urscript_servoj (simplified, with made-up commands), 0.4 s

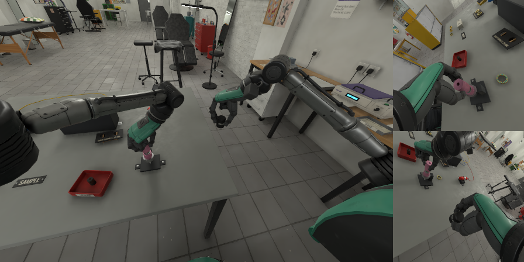R joints 42 66 -19 118 78 -78 2, 479 -254 996, 0 -1 -100, 82 58 0, 23, tips 15 27 124, 24 65 125, 6 66 125, -10 43 56, -22 42 51. L joints 100 -2 -104 63 83 -114 159, 522 18 905, 4 2 -100, 12 -99 -1, 21, tips 15 -27 124, 24 -65 126, 7 -61 125, -10 -43 56, -22 -42 51. Torso joints 234. Base. Head -20 34. Camera 143 -29 1292, 69 -28 -67, -33 -94 5
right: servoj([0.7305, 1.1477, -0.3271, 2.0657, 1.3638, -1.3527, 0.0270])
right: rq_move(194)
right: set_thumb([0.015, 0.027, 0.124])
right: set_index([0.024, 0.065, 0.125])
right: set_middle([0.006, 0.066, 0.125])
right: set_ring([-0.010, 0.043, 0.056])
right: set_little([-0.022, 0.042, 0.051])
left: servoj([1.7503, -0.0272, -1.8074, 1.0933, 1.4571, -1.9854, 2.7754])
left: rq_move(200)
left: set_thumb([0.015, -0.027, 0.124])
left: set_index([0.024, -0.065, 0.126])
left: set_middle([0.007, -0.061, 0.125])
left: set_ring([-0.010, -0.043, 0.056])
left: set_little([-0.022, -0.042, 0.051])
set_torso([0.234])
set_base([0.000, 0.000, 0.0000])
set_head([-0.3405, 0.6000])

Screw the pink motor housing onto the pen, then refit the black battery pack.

right: servoj([0.7314, 1.1472, -0.3275, 2.0653, 1.3636, -1.3533, 0.0270])
right: rq_move(234)
right: set_thumb([0.016, 0.040, 0.121])
right: set_index([0.023, 0.059, 0.124])
right: set_middle([0.006, 0.058, 0.122])
left: servoj([1.7238, -0.0339, -1.8173, 1.0810, 1.4414, -1.9657, 2.7779])
left: rq_move(239)
left: set_thumb([0.018, -0.043, 0.120])
left: set_index([0.022, -0.053, 0.122])
left: set_middle([0.006, -0.057, 0.123])
left: set_ring([-0.010, -0.043, 0.055])
set_base([0.000, 0.000, -0.0001])
